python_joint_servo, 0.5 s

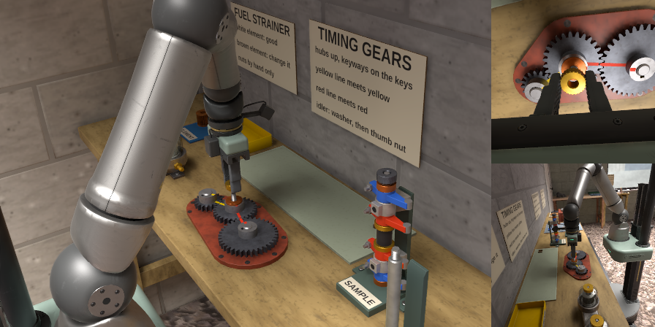R joints 0 29 47 112 -27 51 -111, 401 283 85, 0 -1 -100, -12 -99 1, 29. Torso joints 486. Camera -61 -683 701, 40 78 -47, 87 -49 -8
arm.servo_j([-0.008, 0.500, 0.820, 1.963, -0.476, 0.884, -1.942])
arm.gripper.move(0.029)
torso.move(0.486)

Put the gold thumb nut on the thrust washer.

arm.servo_j([-0.023, 0.522, 0.801, 1.971, -0.499, 0.858, -1.925])
arm.gripper.move(0.019)
